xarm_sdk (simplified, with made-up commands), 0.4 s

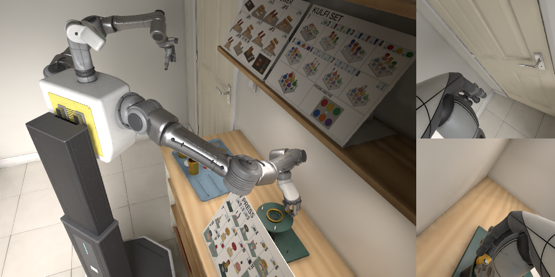R 323 -751 118, 1 0 -100, -66 -75 -1, 14, tips 16 36 134, 26 62 134, 8 70 136, -11 47 60. L 663 81 487, 0 0 -100, -94 -35 0, 104, tips 9 10 133, 25 -112 135, 6 -113 135, -11 -113 131. Base. Camera -555 -843 1083, 70 39 -59, 49 -87 1
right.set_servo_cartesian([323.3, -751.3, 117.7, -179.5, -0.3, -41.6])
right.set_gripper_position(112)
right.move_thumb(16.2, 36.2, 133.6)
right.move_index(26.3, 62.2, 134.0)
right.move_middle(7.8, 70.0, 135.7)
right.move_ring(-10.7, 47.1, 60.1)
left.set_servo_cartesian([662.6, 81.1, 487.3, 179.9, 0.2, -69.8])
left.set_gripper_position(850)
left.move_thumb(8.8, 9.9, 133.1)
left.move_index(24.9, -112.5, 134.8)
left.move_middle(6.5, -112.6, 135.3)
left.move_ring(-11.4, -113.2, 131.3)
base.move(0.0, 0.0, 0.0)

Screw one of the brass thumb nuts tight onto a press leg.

right.set_servo_cartesian([319.8, -749.4, 118.2, -179.7, -0.3, -45.2])
right.set_gripper_position(0)
right.move_thumb(18.0, 67.2, 119.8)
right.move_index(23.1, 52.0, 129.7)
right.move_middle(5.8, 48.1, 124.7)
right.move_ring(-10.7, 46.5, 60.2)
left.set_servo_cartesian([661.3, 82.0, 488.1, 179.9, 0.1, -69.8])
base.move(0.0, 0.1, 0.0)
